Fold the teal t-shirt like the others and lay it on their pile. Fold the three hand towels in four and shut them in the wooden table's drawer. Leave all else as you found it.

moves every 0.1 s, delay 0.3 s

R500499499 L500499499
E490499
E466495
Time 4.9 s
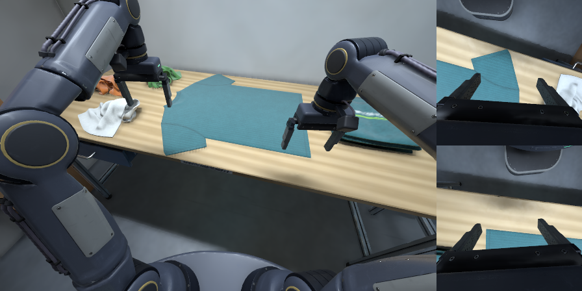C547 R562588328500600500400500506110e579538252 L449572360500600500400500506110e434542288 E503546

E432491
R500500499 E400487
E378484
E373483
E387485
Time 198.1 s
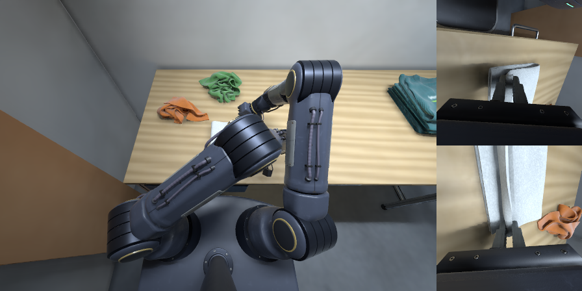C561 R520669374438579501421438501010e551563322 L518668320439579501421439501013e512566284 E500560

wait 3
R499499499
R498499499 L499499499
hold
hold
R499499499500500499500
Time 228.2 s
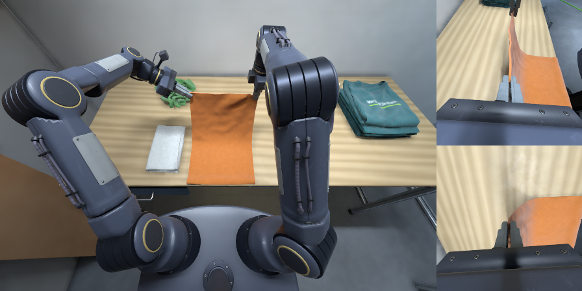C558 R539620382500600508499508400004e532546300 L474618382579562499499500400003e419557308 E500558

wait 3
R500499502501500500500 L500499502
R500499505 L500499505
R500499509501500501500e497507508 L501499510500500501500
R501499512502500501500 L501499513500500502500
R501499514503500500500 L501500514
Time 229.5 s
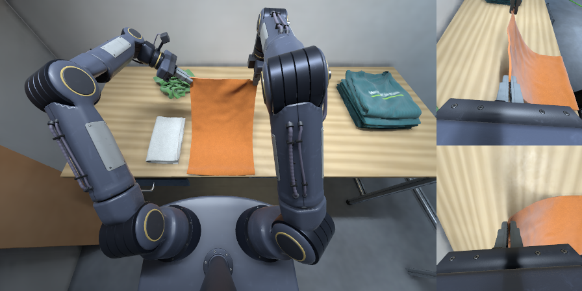C561 R539619390500599512499512401004e531549305 L474617391577564499499500400003e422560315 E500560

R500499514503500500500 L500500514501500501500
R500499514 L501499514500500502500
R501499511502500501500 L501499510
R501500506 L501499506
R501499502502500500500 L500499502
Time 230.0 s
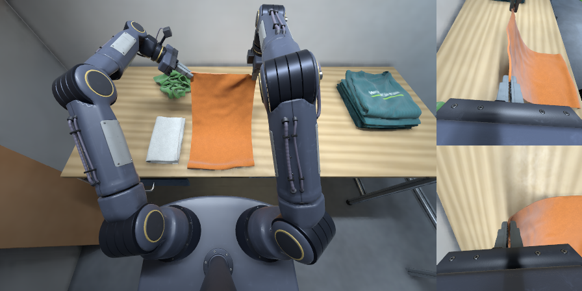C561 R539619398500599516499516401004e532553310 L474617399575566499498500400003e426567321 E500560

hold
hold
R501499499500500500500
L501499499
hold
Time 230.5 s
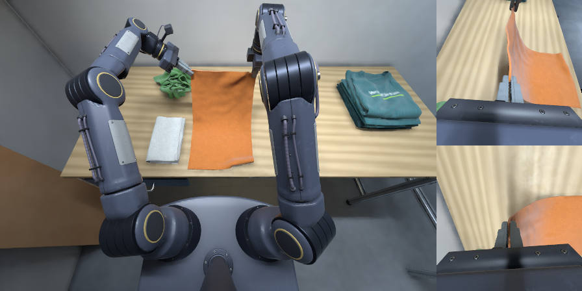C561 R539619402500598518499518402004e533555313 L474617402575567499498500400003e429571324 E500560

R500499499
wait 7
R501500502501500500500 L500500502500499501500
R501501505502500500500 L500501505500499502500
R500502509503500500500 L501503509500500503500
R500503512504500500500 L501503512500500503500
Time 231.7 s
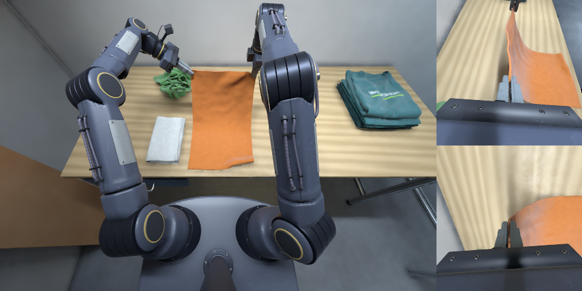C561 R539619402500598518499518402004e533556313 L474617403575567499499500400003e429571324 E500560

R500504514505500500500 L501503514500500503500
R500503514505500500500 L501503514500500503500
R500502511504500500500 L501503510500499503500
R501502507503500500500 L501503505
R500500502 L500500500501500501500
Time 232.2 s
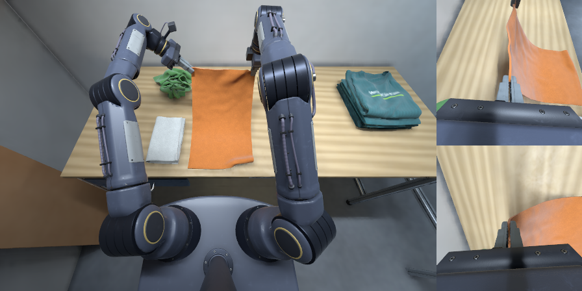C561 R539621407500597523499523403004e533558315 L474618408571570499499500400003e434579330 E500560

hold
hold
hold
hold
hold
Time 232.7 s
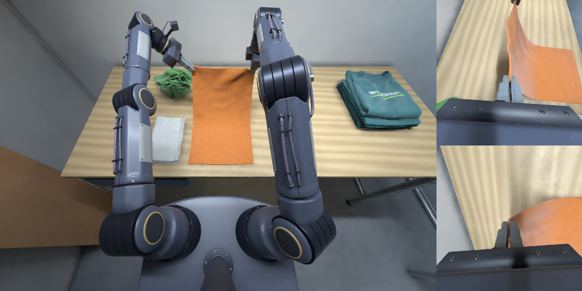C561 R539622411500596527499527404004e533560317 L474619412569572500499500400003e440591335 E500560

L501499497
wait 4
R501499494 L500499494
R501499488500500500500e495494494 L500498488499500499500
R500497480499500500500 L499497479500500498500
R500497475 L500498474500500498500
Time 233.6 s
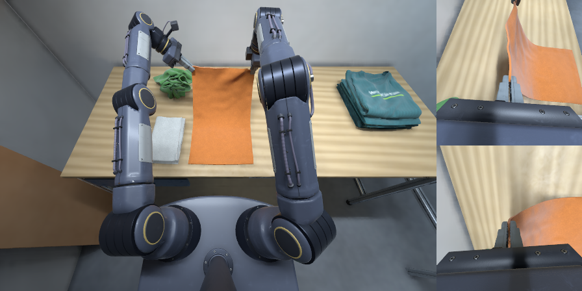C561 R539622411500596527499527404004e533560317 L474619412569572500499500400003e440591335 E500560

R500497472498500500500 L500497470500500498500
R500498472 L500498470
R500498474498500500500 L500498472499500498500
R500498473498500500500 L500498472499500498500
R500500473498500500500 L500499472500500498500
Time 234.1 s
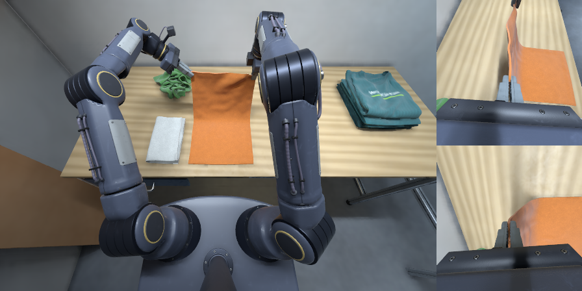C561 R539621400500597525499525403004e531552309 L474618401572570500499500400003e429569324 E500560

R500502473498500500500e497489484 L500501473500501498500
R500504474500500500500e496489482 L500504473503503499500
R500507475502500500500 L500507474506506500500
R501509476504500500500 L500509475507507500500
R501511478504500500500 L500511477507507501500
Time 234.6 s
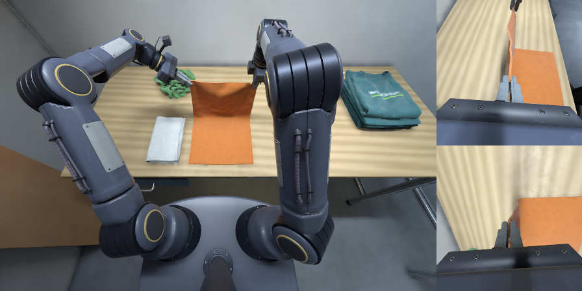C561 R539622386500598522499522402004e531544299 L473619387574567499498501400003e423558313 E500560

R500512478504500500500 L499513476507507501500
R499513477504500500500 L500513476507507501500
R500513478505500500500 L500513477508507501500
R500514478505500500500 L500514477508508501500
R500515479504500500500 L500515478508509501500
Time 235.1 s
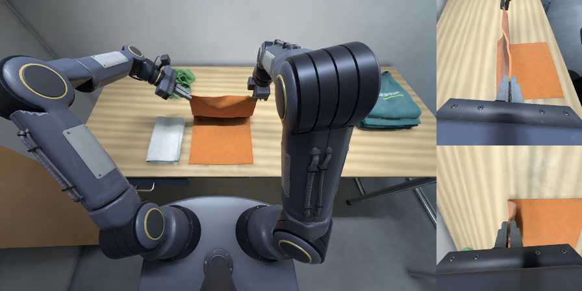C561 R538628374500596529499529404004e531538288 L473625374573568499486513402003e418552305 E500560

R500515480504500500500 L500516479508508502500
R500515481505500500500e498497491 L500516479508508502500
R500516480505500500500e498498491 L500517478509509502500e491500494
R500517480505500499500 L500517479509509502500
R500516481505500500500 L500516480508508502500
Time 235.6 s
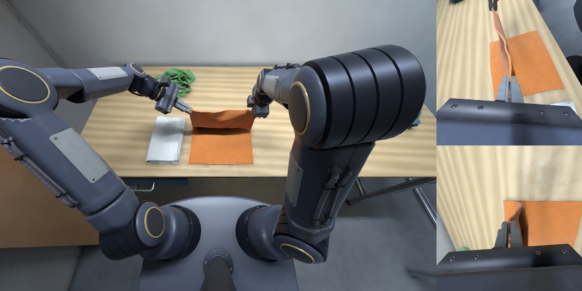C561 R538636363500593536499536407004e533534280 L473633363572570499472527408003e415550300 E500560

R500516480505500500500 L501517479509509502500
R500516481504500500500 L501517480509509502500
R500517481503500500500 L500518480509510502500
R500517482503500500500 L500518480510511503500
R500518482503500500500 L500518481510511503500
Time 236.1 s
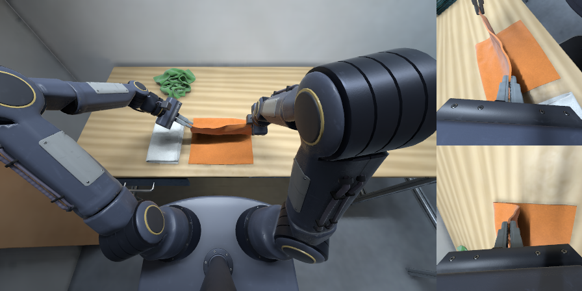C561 R537645353501590545499545410004e534533277 L472643352569572499457541420003e411550296 E500560

R500518481503500500500 L500518480510511502500
R500517482503500500500 L500518481509511502500
R500517483503500500500 L500518481510511503500
R501516484503500501500 L500518482510511502500
R501516484503499501500 L500517483510512502500
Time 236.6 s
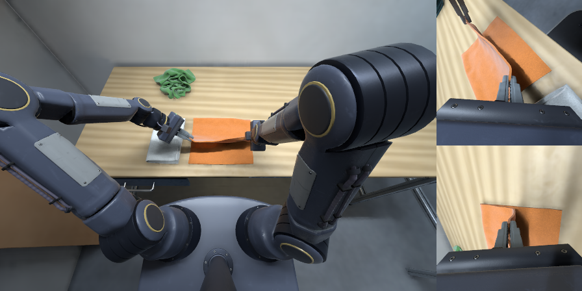C561 R537655344501587549499549413004e536533280 L472653342566575499441552438003e408551296 E500560

R500515486 L500516484509512502500
R500514487502500500500 L501516485509512502500
R500514487503500500500 L500516486510512502500
R500514488503500500500 L500515487509511501500
R500511490e496512520 L500512489507509501500
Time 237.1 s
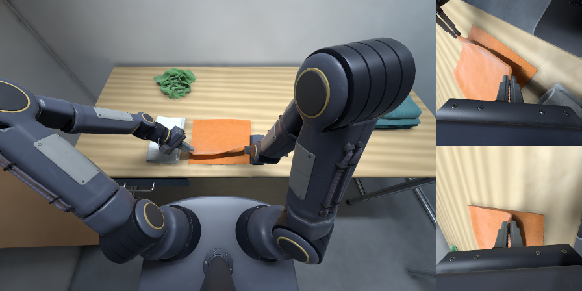C561 R537664336500585553499553415004e539537289 L472663333563577499428558462003e404555297 E500560

R501507493501500500500e499508513 L501508492505506501500
R501503496 L501504496503503501500
hold
hold
L500499499
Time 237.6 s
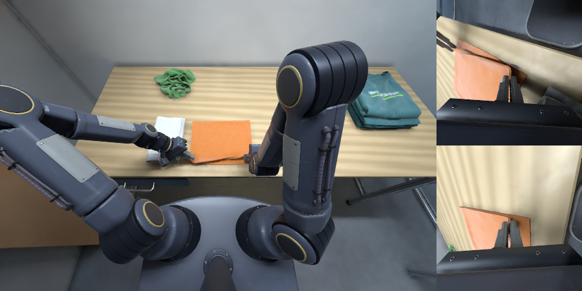C561 R537670332501583556499556417004e536543299 L472669328562579499423561482003e401560299 E500560

hold
R501500499501500500500
R501498499501500500520 L500498499500500500517
R501495498 L500496499
R500494497 L501495499
L501497499
hold
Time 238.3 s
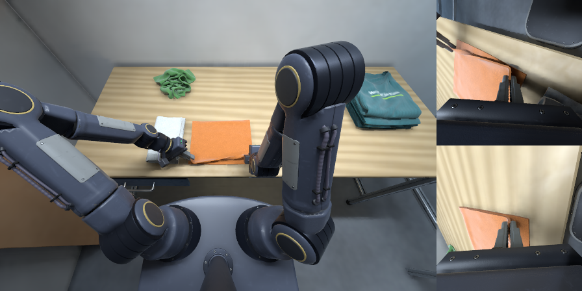C561 R537670331501583556499556417004e536543299 L472669328562579499422560483003e401560299 E500560

R501500500
hold
hold
R501494497498500500500 L495495499501501501500
R501488494495500500519 L490490499501502502523
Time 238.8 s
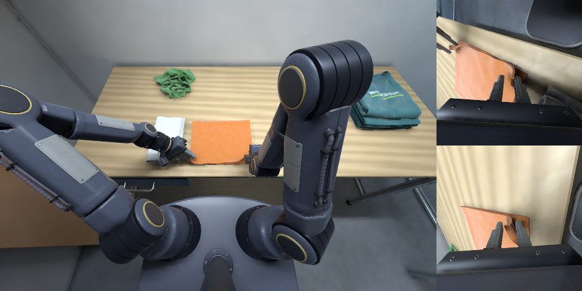C561 R537668331501583556499556417024e536542297 L472668328562579499422560483020e401559298 E500560

R501481490492501500500 L486484499502502503500
R501479489491503501500 L485482501502503504500
R500482492491508503500 L490482505502503505500
R501487495492512504500 L497485508502503507500
R501490498492514505500 L501486510502503508500
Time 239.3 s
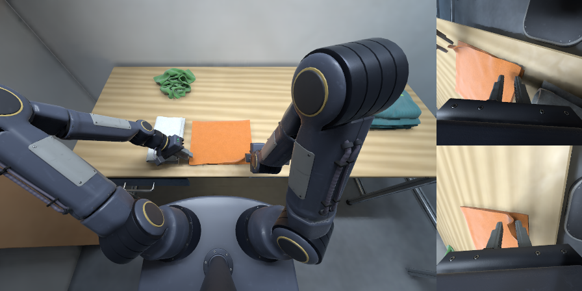C561 R537664329501586551499551414024e539536287 L468665328560580499420559485020e402555294 E500560

R502491498493514505500 L504486510502503507500
R502491498493514505500 L504486510502503507500
R502491498493513505500 L503487510501503508500
R502491498493514504500 L504486510501503508500
R501491498493514504500 L504486510502503507500
